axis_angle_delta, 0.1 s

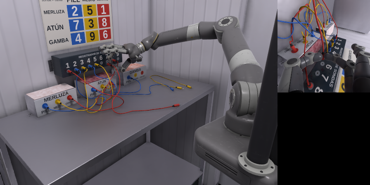R 757 157 166, 24 89 -39, -9 42 91, 4, tips 0 -16 158, 30 96 176, 0 11 161, -30 95 176. Base. Camera -266 682 475, 76 -52 -39, -58 -82 -2

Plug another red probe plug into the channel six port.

position: 0.4 0.2 0.0; rotation: 0.33 -0.34 -0.88 0.5; gripper: 0.0; thumb: 0.0 1.2 -0.7; index: 0.0 -0.3 0.1; middle: 0.0 -1.9 -1.2; ring: 0.0 -0.1 0.1
base: 0.0 0.0 0.0
